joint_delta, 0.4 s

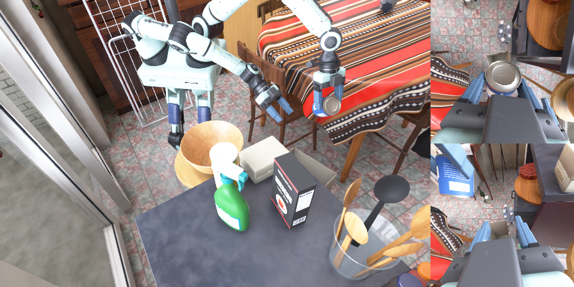R joints -62 97 24 60 -135 37 112, 176 529 784, 45 72 -53, 85 -53 0, 56. L joints 62 25 -12 87 23 37 -54, 166 681 854, 21 15 -97, 58 -82 0, 71. Torso joints 326. Camera 975 568 1479, -62 -28 -73, -29 95 -12

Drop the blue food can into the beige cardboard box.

R503502498498493502500500 L500501502500511498493490 T492
